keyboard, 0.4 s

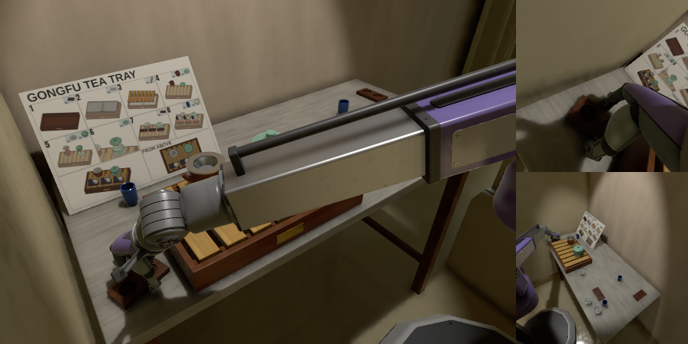R -247 557 447, 0 100 0, -81 0 59, 69, tips 15 5 122, 24 90 123, 7 90 123, -9 31 79, -18 32 70. Base. Camera 575, -2 58 82, 100 3 0

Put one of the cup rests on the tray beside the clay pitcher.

> x14 thumb 0 9 0 index 0 -7 0 middle 0 -9 0
